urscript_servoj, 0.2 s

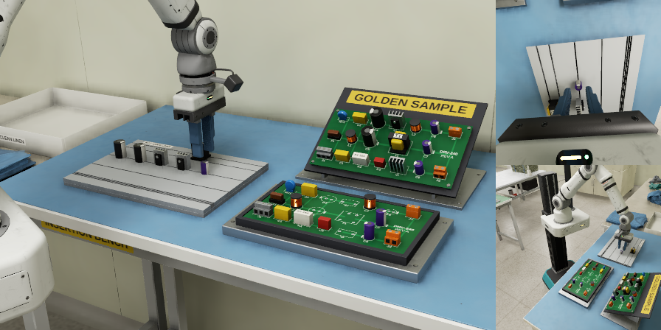R joints -18 40 103 0 37 84, 570 166 71, -1 0 -100, -91 -41 1, 28. Torso joints 569. Base. Camera -53 -915 553, 51 76 -39, 82 -57 -5
servoj([-0.3150, 0.7041, 1.8024, -0.0012, 0.6418, 1.4692])
rq_move(191)
set_torso([0.569])
set_base([0.000, 0.000, 0.0000])

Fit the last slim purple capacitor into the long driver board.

servoj([-0.3149, 0.7168, 1.8008, 0.0003, 0.6308, 1.4681])
set_base([0.000, 0.000, 0.0001])
